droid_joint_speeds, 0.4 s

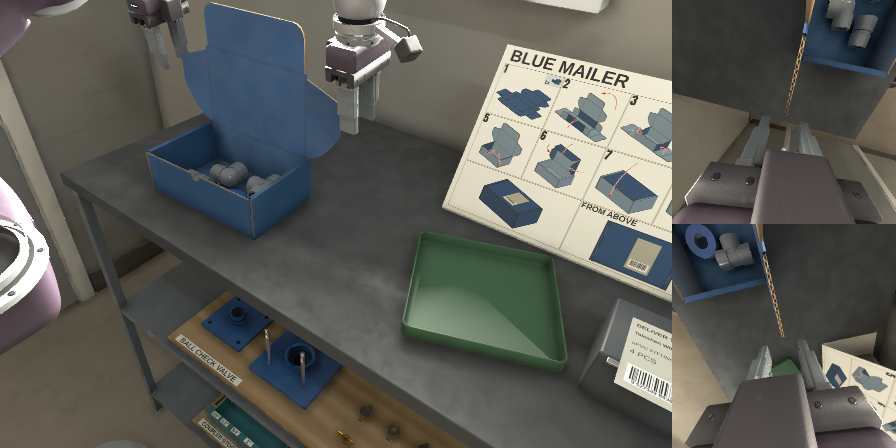R joints 1 47 3 73 0 49 -92, 592 -201 192, 11 0 -99, 99 1 11, 40. L joints 4 47 1 80 -1 47 -92, 578 228 191, 11 1 -99, -99 -4 -11, 40. Torso joints 796. Base. Camera 27 -558 505, 65 45 -62, 59 -80 4

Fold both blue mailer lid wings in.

[-0.05, -0.01, 0.01, 0.01, -0.01, -0.01, 0.05, 0.58, -0.05, -0.02, 0.01, 0.02, -0.01, -0.01, 0.06, 0.58, 0.000, 0.000, 0.000, 0.000]
